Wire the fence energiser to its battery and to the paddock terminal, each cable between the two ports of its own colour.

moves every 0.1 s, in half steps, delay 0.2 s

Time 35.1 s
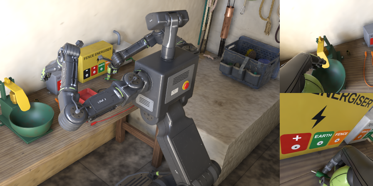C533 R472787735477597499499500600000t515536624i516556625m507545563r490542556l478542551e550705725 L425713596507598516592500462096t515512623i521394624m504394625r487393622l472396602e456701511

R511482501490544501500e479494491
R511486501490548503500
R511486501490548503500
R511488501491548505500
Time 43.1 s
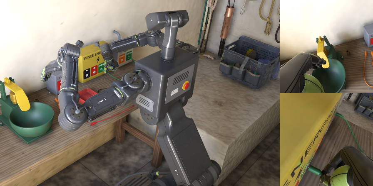C533 R469781741470595505567517573000t514540625i516552626m506544566r490541558l478541553e539707719 L425713595507598516592500462096t515512623i521394624m504394625r487393622l472396602e456701511

R488496509r500501499
R485496512r500502499
R485496514
R485496514t505535482
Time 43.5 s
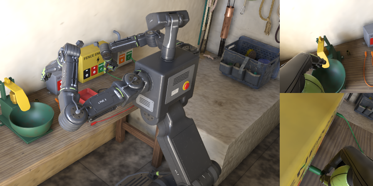C533 R468781741470595505567517572000t514540625i516553626m506545563r490542556l478542551e537707718 L425713595507598516592500462096t515512623i521394624m504394625r487393622l472396602e455701511

R481494515
R478494518
R477496521
R477496523
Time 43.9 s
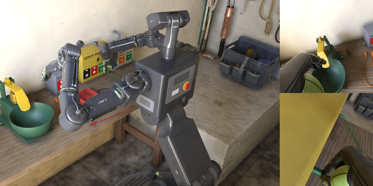C533 R467781742471596504567517572000t514540625i516553626m506545563r490543555l478542551e536708716 L425713595507598516592500462096t515512623i521394624m504394625r487393622l472396602e455701511

R477494523i508463479
R479494522504498505500
hold
hold
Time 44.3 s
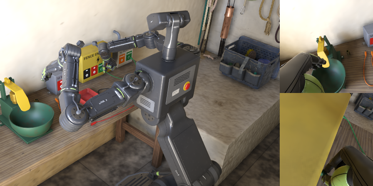C533 R466781743471596504567517572000t509542623i516554626m506545563r490543555l478542551e534709715 L426713595506598516592500462096t515512623i521394624m504394625r487393622l472396602e455701511

R484494517t510532484i508464480
R491494511503498503500t508521490i505474487m500500503r500499502l500499501
R499490502501498502500t506500498i501496497m500499506r500498506l501499503
R509482495500500500500t506485501i499513500m500499510r500499506l501498507
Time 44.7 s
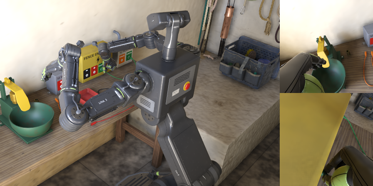C533 R466781743471596504567517572000t509542623i516554626m506545563r490543555l478542551e534709715 L425713595507598516592500462096t515512623i521394624m504394625r487393622l472396602e455701511

R524468489500504500500t505483501i499515499r500498508l500499504
R541456485502508499500t503484501i499515499m500500505e527468522
R562452485501516498500t500494501i499506500l500500502e534462524
R572450491503524495500i500501500e540468524
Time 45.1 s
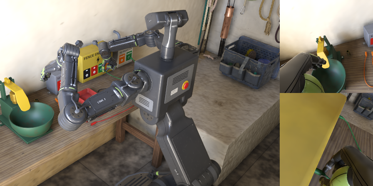C533 R467778742471596505568517571007t515531624i516563626m506544572r490541563l479540556e537706718 L424713596507598516593500462096t515512623i521394624m504394625r487393622l472396602e455701511

R573452494503526495500t499501500i500498500e539476520
R569460496502526493500t500501500i500498500l500500501e533478516
R553470496501520496500
R534480497499514498500
